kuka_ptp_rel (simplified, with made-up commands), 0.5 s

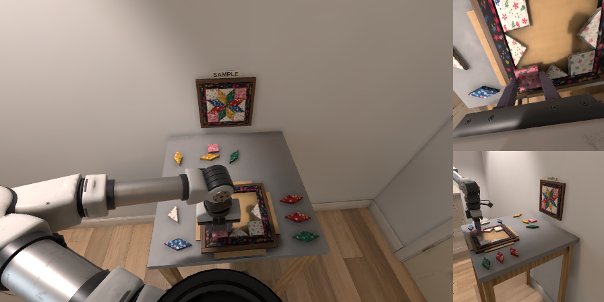R joints -69 97 106 145 99 74 104, 520 -7 43, 0 0 -100, 0 -100 0, 44. Torso joints 670. Base. Head -4 46. Camera 250 -6 643, 70 -5 -72, -8 -100 0

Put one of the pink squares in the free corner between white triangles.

PTP_REL {A1 0.82, A2 -0.58, A3 1.86, A4 -0.39, A5 1.98, A6 -0.18, A7 -0.78}
GRIP(39.4)
